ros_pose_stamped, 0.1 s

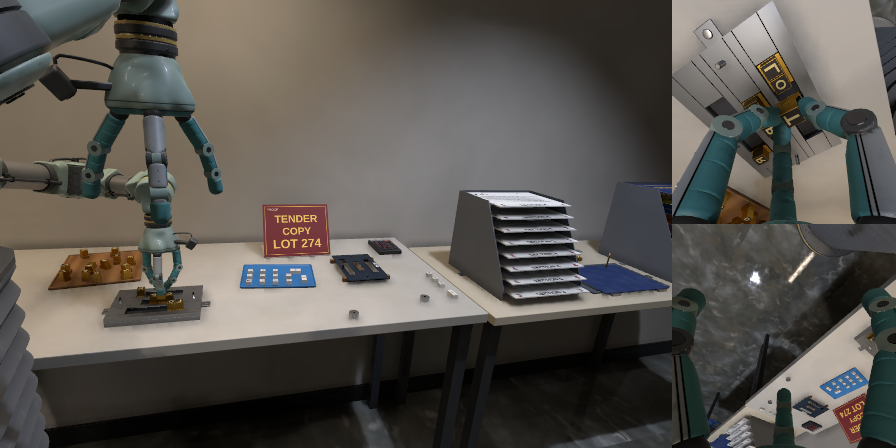R 420 -166 411, 0 0 -100, 0 100 0, 142, tips 0 -82 147, 71 41 147, -71 41 147. L 419 292 78, -1 -10 -99, -17 -98 10, 10, tips 0 23 148, 6 -6 145, -6 -6 145. Base. Camera 415 -653 519, 42 86 -29, 90 -43 6
right_pose: {position: {x: 0.4203, y: -0.1657, z: 0.4111}, orientation: {x: 0.000, y: -1.000, z: 0.000, w: 0.001}}
right_gripper: {position: 0.1421}
right_thumb: {thumb_x: 0.0000, thumb_y: -0.0818, thumb_z: 0.1467}
right_index: {index_x: 0.0707, index_y: 0.0408, index_z: 0.1467}
right_middle: {middle_x: -0.0707, middle_y: 0.0408, middle_z: 0.1467}
left_pose: {position: {x: 0.4192, y: 0.2922, z: 0.0784}, orientation: {x: 0.995, y: -0.086, z: -0.002, w: 0.050}}
left_gripper: {position: 0.0104}
left_thumb: {thumb_x: 0.0000, thumb_y: 0.0227, thumb_z: 0.1485}
left_index: {index_x: 0.0060, index_y: -0.0060, index_z: 0.1453}
left_middle: {middle_x: -0.0060, middle_y: -0.0060, middle_z: 0.1454}
base: {forward: 0.0000, left: 0.0000, turn_left: 0.000}

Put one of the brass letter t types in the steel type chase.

right_pose: {position: {x: 0.4204, y: -0.1660, z: 0.4110}, orientation: {x: 0.000, y: -1.000, z: 0.000, w: 0.001}}
left_pose: {position: {x: 0.4199, y: 0.2917, z: 0.0600}, orientation: {x: 0.995, y: -0.086, z: -0.004, w: 0.041}}
left_gripper: {position: 0.0000}
left_thumb: {thumb_x: 0.0000, thumb_y: -0.0047, thumb_z: 0.1340}
left_index: {index_x: -0.0055, index_y: 0.0105, index_z: 0.1343}
left_middle: {middle_x: 0.0050, middle_y: 0.0110, middle_z: 0.1344}
